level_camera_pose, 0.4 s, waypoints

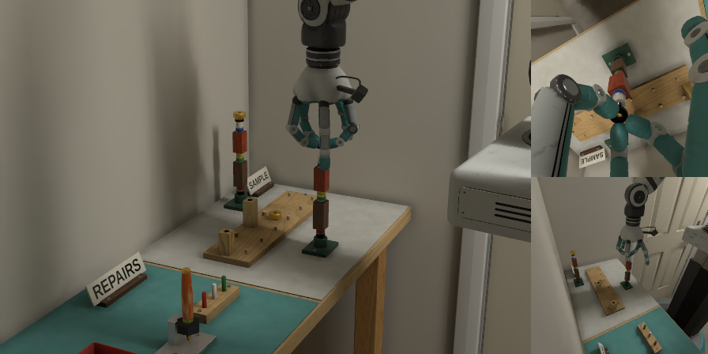R 98 482 1513, 0 100 0, -95 0 31, 13, tips 0 -15 133, 90 -29 145, 8 11 132, -9 11 133, -89 -29 145. Camera 683, 0 34 94, 100 0 0
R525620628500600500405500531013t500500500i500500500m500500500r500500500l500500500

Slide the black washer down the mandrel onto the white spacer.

R525623628501600500405501531000t500505496m499498499r502497498l499499500
